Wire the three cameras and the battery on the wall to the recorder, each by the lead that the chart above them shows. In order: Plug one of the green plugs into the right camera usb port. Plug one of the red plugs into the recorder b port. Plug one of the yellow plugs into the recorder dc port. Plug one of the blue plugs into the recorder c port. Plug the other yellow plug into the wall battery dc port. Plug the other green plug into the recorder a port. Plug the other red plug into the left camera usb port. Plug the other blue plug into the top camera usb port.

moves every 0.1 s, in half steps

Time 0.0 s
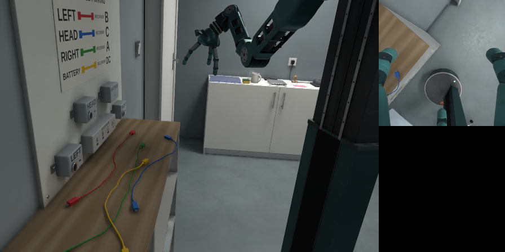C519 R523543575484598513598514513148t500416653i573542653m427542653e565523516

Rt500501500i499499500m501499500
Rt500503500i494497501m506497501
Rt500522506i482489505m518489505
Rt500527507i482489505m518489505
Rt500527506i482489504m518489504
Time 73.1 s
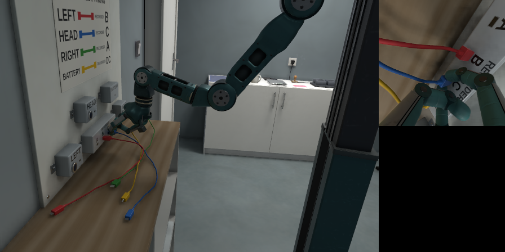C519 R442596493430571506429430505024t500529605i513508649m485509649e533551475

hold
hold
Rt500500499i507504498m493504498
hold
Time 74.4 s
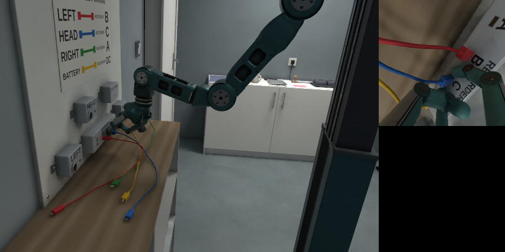C519 R442596493430571506429430505040t500530607i523514652m476514652e533551475

hold
R503496499
R509478497500498500500
R518458489501492503500
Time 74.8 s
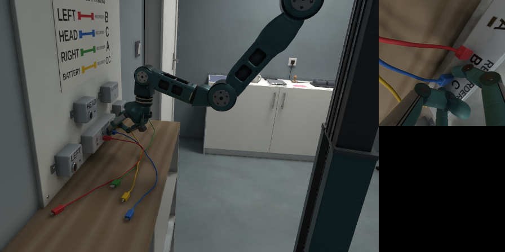C519 R442595493430571506429430505040t500530607i524514652m476514652e534552475

R526452472501480504500
R530458453501470504500
R529472436501464503500
R525486428501462503500
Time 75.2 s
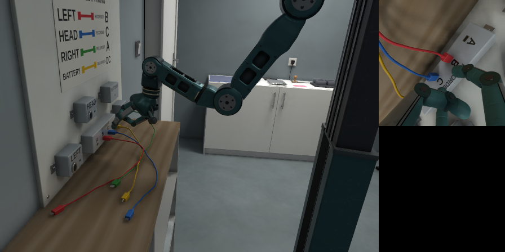C519 R448586484428569494431428492040t500530607i524514652m476514652e538555473

R521496427501460503500
R520500424499460504500
R520500424499460502500
R520500424499462502500
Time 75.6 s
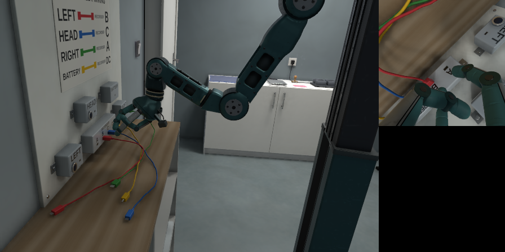C519 R453585468432568474438427473040t500530607i524514652m476514652e542557469

R519500426501462503500
R520502424499462502500
R520500424499460502500
R520500424499460502500
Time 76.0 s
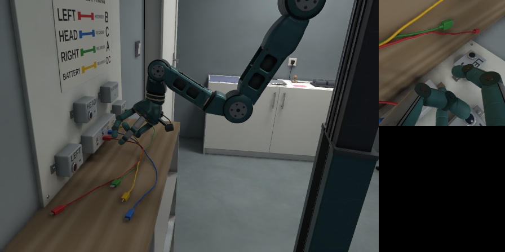C519 R458586452440567456448426457040t500530607i524514652m476514652e544558466

R520500424500462500500
R520500424500462500500
R520500424500462500500
R520502424500460500500
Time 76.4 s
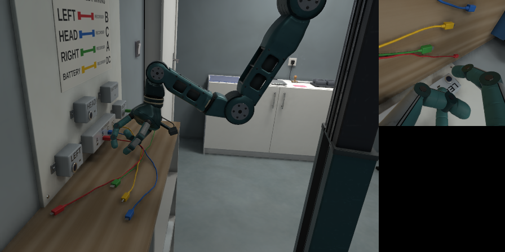C519 R462586436454567442462426444040t500530607i524514652m476514652e543558462

R519508426498460499500
R516518430499462497500
R512538441499462496500
R510554455501464496500
